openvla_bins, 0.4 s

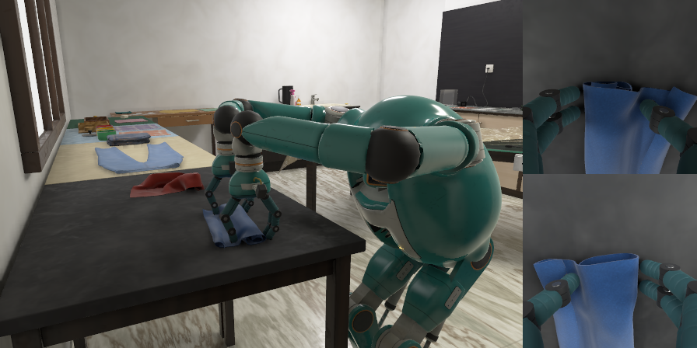R -82 89 1047, 2 97 24, 95 -9 28, 62, tips 0 -40 146, 12 39 147, -12 39 146. L -22 132 864, 2 97 23, -95 9 -29, 62, tips 0 40 145, 12 -39 146, -12 -39 146. Base. Camera 1188, -2 -97 -24

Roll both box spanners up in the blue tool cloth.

128 128 128 128 128 128 69 128 141 128 128 116 128 128 116 128 128 128 128 128 128 128 69 128 116 128 128 141 128 128 140 128 128 128 128
